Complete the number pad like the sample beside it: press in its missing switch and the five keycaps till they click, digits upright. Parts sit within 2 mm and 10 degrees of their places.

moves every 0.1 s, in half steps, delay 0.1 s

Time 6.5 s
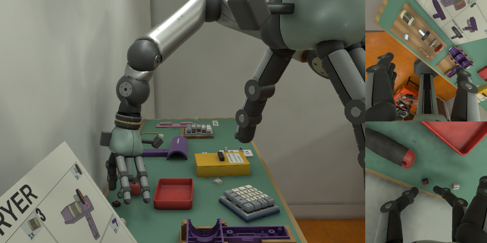C515 R456589451480597488554500416030t500475645i523602629m500523647r477602629e516482508 L523524328499600499441500581126t500576645i523426647m500426647r477426647e600455343

R498498499
R500498500
hold
hold
hold
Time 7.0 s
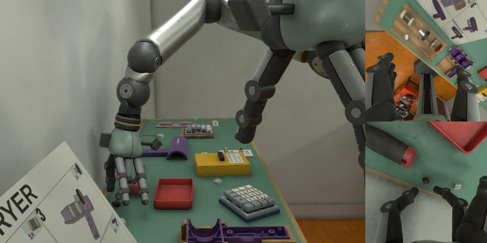C515 R455590451478597486554500416030t500475645i523602629m500523647r477602629e516483509 L523524328499600500441500581126t500576645i523426647m500426647r477426647e600455343

hold
R503496499
R504494499
hold
R504496499
hold
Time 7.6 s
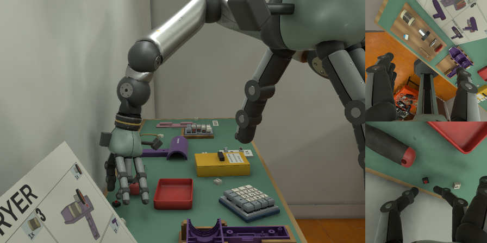C515 R455589451478597486554500416030t500475645i523602629m500523647r477602629e516483509 L523524328499600500441500581126t500576645i523426647m500426647r477426647e600455343

hold
R504512499t500502500m500498500
R506526500500502500500t500505500m500495500
R504528501
R502524501t500504500m500495500
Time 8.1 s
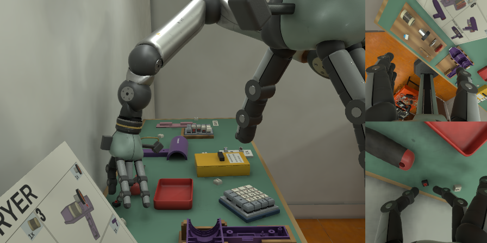C515 R456592451479597487554500416027t500476645i523602629m500521647r477602629e516484509 L523524328499600499441500581126t500576645i523426647m500426647r477426647e600455343

R504518501t500504500m500495500
R504510499t500504500m500495500
R504504499t500504500m500495500
Rt500504500m500495500
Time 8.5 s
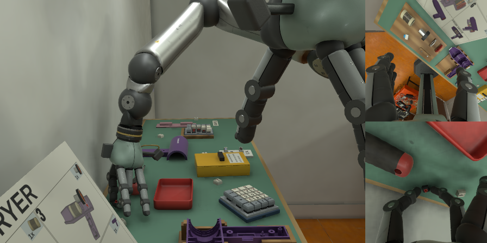C515 R456596451478597487554500416018t500480645i523602629m500516647r477602629e515485508 L523524328499600499441500581126t500576645i523426647m500426647r477426647e600455343

Rt500505500m500495500
Rm500495500
Rt500501499m500498499
Rt500501499i500498502r500498502
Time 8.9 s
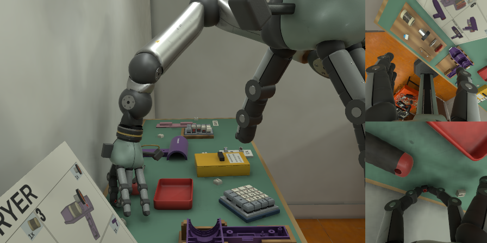C515 R456596451478597487554501416012t500482645i523602629m500512647r477602629e514485508 L523524328499600499441500581126t500576645i523426647m500426647r477426647e600455344

R504504501i500497503m500498499r500497503
R504494501i500496503r500496503
R504482501
R506462502i500499501
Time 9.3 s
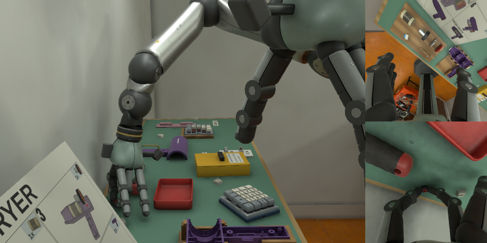C515 R456596451478597487554500416012t500482645i523600631m500512647r477600631e515485508 L523524328500600500441500581126t500576645i523426647m500426647r477426647e600455344

R508444507i500499501r500499501
R515432531499498502500e529494544
R523432555500494500500i500499501e542508568
R526454560500492500500i500499500e538526566
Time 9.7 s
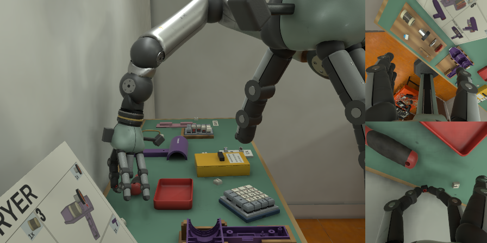C515 R457587452478597486554500416012t500482645i523599633m500511647r477598633e519483514 L523524328500600500441500581126t500576645i523426647m500426647r477426647e600455343

R523476555500494500500e531534556
R521486550502494501500i500500499e525542545
R519488547503494499500i500501500e526538541
R521490548501492498500e528524535
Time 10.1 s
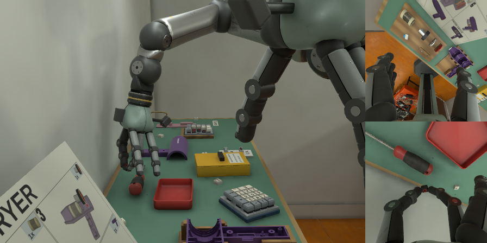C515 R462579466479596485559500419012t500482645i523597633m500511647r477597633e528491528 L523524328499600499441500581126t500576645i523426647m500426647r477426647e600455344

R521492548500492500500e532498528
R523494548502492501500i500500499e534468518
R524496551502492501500i500501499e538452513
R524498551500492500500e537456511
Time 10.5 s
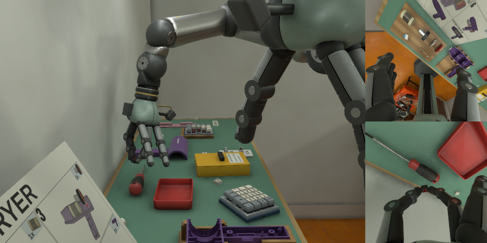C515 R466577476480597483564500423012t500482645i523598633m500511647r477597633e535491535 L523524328500600500441500581126t500576645i523426647m500426647r477426647e600455343

R526498560500488500500
R536498585500484500500m500498499
R546498611500480500500
R549498619500478500500
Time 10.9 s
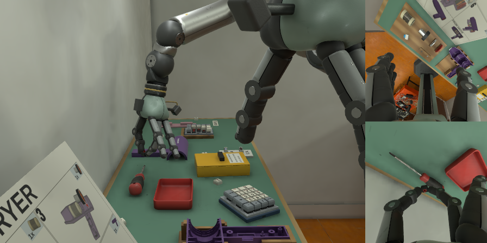C515 R470577487481597482569500428012t500482645i523597634m500511647r477597633e546480539 L523524328500600500441500581126t500576645i523426647m500426647r477426647e600455343

R549500619500478500500
R547500618500478500500
R547498618500478500500
R548498617502480501500
